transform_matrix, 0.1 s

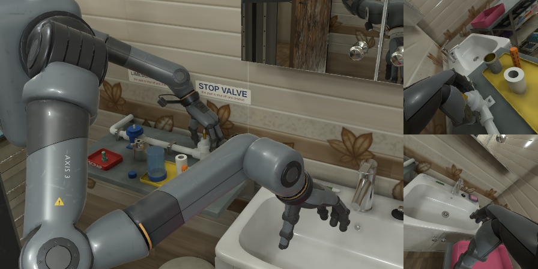R 390 -424 216, 0 1 -100, 100 0 0, 96, tips 17 -13 122, 29 106 123, 6 107 125, -18 107 121. L 568 185 66, 0 1 -100, -36 93 1, 45, tips 16 -16 124, 26 -78 125, 6 -77 124, -14 -43 56. Base. Camera -158 -917 819, 48 74 -48, 82 -56 -5
right matrix: 0.000 1.000 0.004 0.390 1.000 0.000 0.009 -0.424 0.009 0.004 -1.000 0.216; gripper: 0.096; thumb: 0.017 -0.013 0.122; index: 0.029 0.106 0.123; middle: 0.006 0.107 0.125; ring: -0.018 0.107 0.121
left matrix: -0.931 -0.364 0.003 0.568 -0.364 0.931 0.015 0.185 -0.008 0.013 -1.000 0.066; gripper: 0.045; thumb: 0.016 -0.016 0.124; index: 0.026 -0.078 0.125; middle: 0.006 -0.077 0.124; ring: -0.014 -0.043 0.056
base: 0.000 0.000 0.000

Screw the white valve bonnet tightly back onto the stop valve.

right matrix: 0.000 1.000 0.004 0.390 1.000 0.000 0.008 -0.425 0.008 0.004 -1.000 0.216
left matrix: -0.805 -0.593 0.010 0.568 -0.593 0.805 0.008 0.184 -0.012 0.001 -1.000 0.066; gripper: 0.056; thumb: 0.016 -0.010 0.124; index: 0.027 -0.083 0.125; middle: 0.006 -0.082 0.124; ring: -0.014 -0.042 0.061
